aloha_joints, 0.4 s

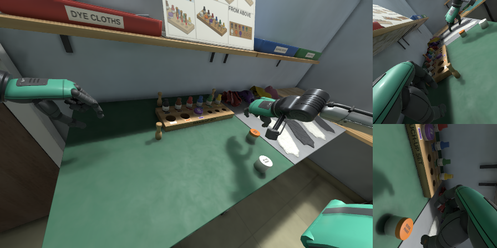R joints 83 119 -63 129 59 -46 4, 467 -535 845, 15 -63 -76, 97 24 0, 39, tips 15 9 124, 15 84 125, 6 43 74, -10 40 66, -21 39 59. L joints 70 27 -26 96 92 -80 -38, 580 35 867, 5 -43 -90, -11 89 -43, 21, tips 15 -22 124, 15 -71 125, 6 -44 75, -10 -40 66, -22 -39 59. Torso joints 81. Base. Head -28 20. Camera 245 -44 1108, 65 -44 -62, -44 -88 17
[1.224, 0.470, -0.447, 1.671, 1.609, -1.395, -0.669, 0.21, 0.015, -0.022, 0.124, 0.015, -0.071, 0.125, 0.006, -0.044, 0.075, -0.010, -0.040, 0.066, -0.022, -0.039, 0.059, 1.453, 2.086, -1.108, 2.250, 1.023, -0.809, 0.069, 0.41, 0.015, 0.009, 0.124, 0.015, 0.084, 0.125, 0.006, 0.043, 0.074, -0.010, 0.040, 0.066, -0.021, 0.039, 0.059, 0.081, 0.000, 0.000, 0.000, -0.490, 0.350]

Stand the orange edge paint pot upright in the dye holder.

[1.224, 0.470, -0.448, 1.671, 1.609, -1.395, -0.669, 0.22, 0.015, -0.023, 0.124, 0.015, -0.071, 0.125, 0.006, -0.044, 0.075, -0.010, -0.040, 0.066, -0.022, -0.039, 0.059, 1.447, 2.138, -1.195, 2.253, 0.970, -0.717, 0.090, 0.41, 0.015, 0.009, 0.124, 0.015, 0.083, 0.125, 0.007, 0.043, 0.074, -0.010, 0.040, 0.066, -0.021, 0.039, 0.059, 0.081, 0.000, 0.000, 0.000, -0.488, 0.350]
